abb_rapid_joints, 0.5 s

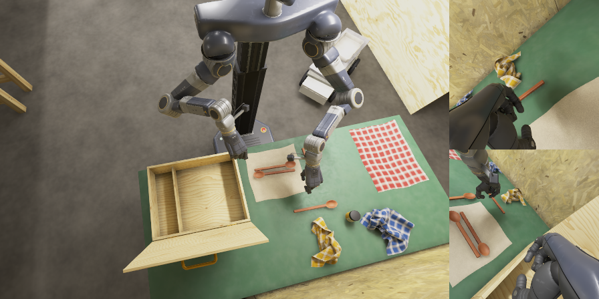R joints 76 53 -80 131 50 -86 22, 390 -197 1082, 0 0 -100, 94 34 0, 12, tips 18 28 106, 17 66 108, 6 43 74, -10 40 66, -21 39 60. L joints 32 52 -86 84 23 -66 54, 562 91 932, -1 0 -100, -100 5 1, 12, tips 17 -28 106, 18 -66 107, 6 -44 74, -10 -40 66, -22 -39 59. Torso joints 695. Base. Camera 766 -342 2060, -38 8 -92, 23 97 0
T_ROB_R: MoveAbsJ [75.7,52.7,-79.8,131.2,50.4,-85.9,21.5], vmax, fine, tool0;
T_ROB_R: g_MoveTo 12.1;
T_ROB_R: Set_thumb [17.8,27.7,106.2];
T_ROB_R: Set_index [17.3,66.3,107.6];
T_ROB_R: Set_middle [6.3,43.3,73.7];
T_ROB_R: Set_ring [-10.0,40.3,66.0];
T_ROB_R: Set_little [-21.0,38.8,59.7];
T_ROB_L: MoveAbsJ [32.3,52.2,-85.8,84.1,23.0,-66.0,53.9], vmax, fine, tool0;
T_ROB_L: g_MoveTo 12.0;
T_ROB_L: Set_thumb [17.2,-27.8,105.8];
T_ROB_L: Set_index [17.8,-66.0,107.3];
T_ROB_L: Set_middle [6.3,-43.7,74.2];
T_ROB_L: Set_ring [-9.7,-40.1,66.0];
T_ROB_L: Set_little [-21.5,-38.8,59.4];
Set_torso [694.6];
Set_base [0.0,0.0,0.0];

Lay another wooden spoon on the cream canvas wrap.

T_ROB_R: MoveAbsJ [75.7,52.8,-79.7,131.2,50.5,-85.9,21.6], vmax, fine, tool0;
T_ROB_R: g_MoveTo 12.0;
T_ROB_R: Set_thumb [17.7,28.5,106.3];
T_ROB_R: Set_index [17.3,66.2,107.6];
T_ROB_R: Set_middle [6.3,43.3,73.9];
T_ROB_R: Set_ring [-10.1,40.3,65.6];
T_ROB_R: Set_little [-20.7,38.7,59.7];
T_ROB_L: MoveAbsJ [28.4,55.4,-82.3,67.7,29.8,-55.2,45.4], vmax, fine, tool0;
T_ROB_L: g_MoveTo 11.8;
T_ROB_L: Set_middle [6.3,-43.7,74.4];
T_ROB_L: Set_ring [-9.8,-40.0,65.9];
T_ROB_L: Set_little [-21.2,-38.7,58.9];
